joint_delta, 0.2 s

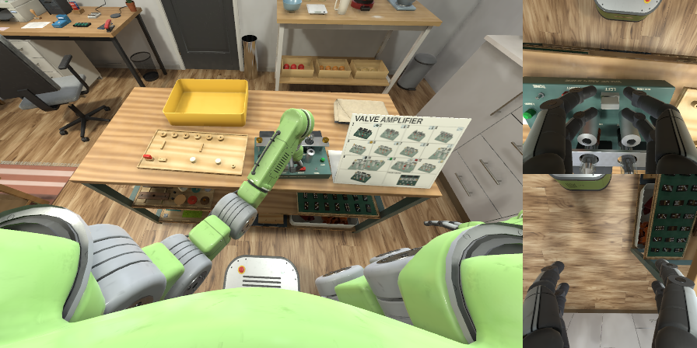R joints 71 -11 69 59 108 162 35, 217 -595 868, 0 0 -100, 100 3 0, 126, tips 18 -74 147, 18 74 147, -18 74 147, -18 -74 147. L joints -35 13 45 61 111 155 60, 499 -82 882, 9 0 -100, -5 100 0, 37, tips 18 26 147, 18 -27 146, -18 -27 146, -18 27 147. Torso joints 648. Base. Camera 100 0 1479, 52 2 -86, 4 -100 0

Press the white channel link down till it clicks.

Ri500500500m500500500r500500500 L501496514480518484510480t500487500i500512500m500512500r500488500 B500500500
